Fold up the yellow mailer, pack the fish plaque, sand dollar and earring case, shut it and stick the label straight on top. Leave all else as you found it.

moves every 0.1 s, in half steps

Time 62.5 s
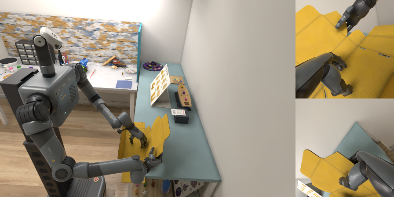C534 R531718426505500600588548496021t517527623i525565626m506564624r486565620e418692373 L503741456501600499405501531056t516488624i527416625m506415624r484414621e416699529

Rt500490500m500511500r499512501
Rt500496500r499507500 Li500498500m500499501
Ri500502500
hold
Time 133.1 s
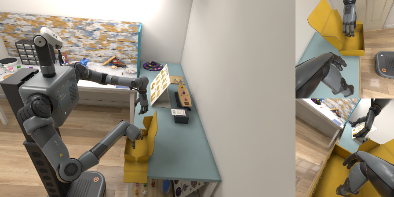C534 R499722445500600501528499596063t513506624i527586624m506586624r484586621e431676360 L502707514469592523447463576060t518490624i527413625m506415625r484414621e428671561

R479464457510534498500 L476498479499486492500
R474480442515530498500 L456494459498474485500
R464490431517530499500 L443490450497468482500t500501500
R461494426520530499500 L441488449496468480500
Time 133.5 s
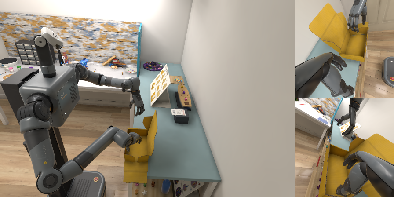C534 R493718432503599513550488585063t513506624i527586624m506586624r484586621e415676349 L493705505476596516429471565062t517492624i527413625m506414625r484414621e418675563

R464498426521528497500 L446492447496468480500e443530495
R469500433518526497500 L454500441495470482500
R482500457511516499500 L474510424495472482500
R495502485503506500500 L494520407493474483500
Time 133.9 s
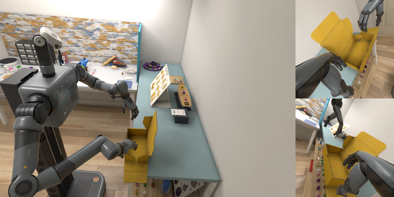C534 R487717421508597523562477575063t513506624i527586624m506586624r484586621e397674340 L484706489488599507413486548062t517493624i527413625m506414625r484414621e409681561

L510526400493476486500
L517532398495478488500
L522532399495480488500
L529532406495482488500
